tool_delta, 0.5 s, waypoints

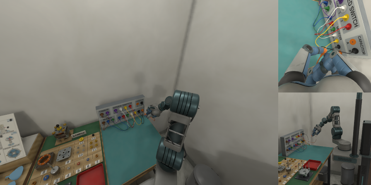R 70 577 600, -59 74 31, 47 0 88, 7, tips 0 -17 157, -23 0 94, 0 9 157, 17 0 122. Base. Camera 762, 0 51 86, 100 0 0

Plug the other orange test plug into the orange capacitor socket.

R563543534457506545493t500510495i499500505m500486492r507500486 B500500500
